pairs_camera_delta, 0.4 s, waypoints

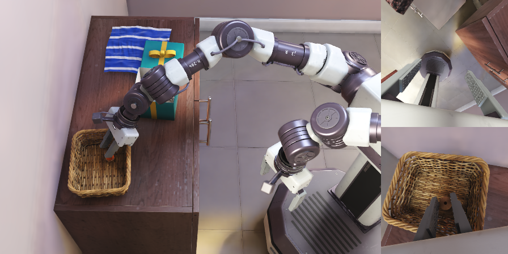R -253 74 1275, -51 67 54, -48 -74 47, 26. L 223 153 1081, -1 54 84, -54 -71 45, 104. Camera 1975, 1 -54 -84

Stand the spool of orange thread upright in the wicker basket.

R: position x=+1 y=+8 z=+12 rotation rx=-0.4 ry=-0.1 rz=+0.1 grip=+21 | L: position x=+1 y=+0 z=+0 rotation rx=+0.0 ry=-0.1 rz=+0.1
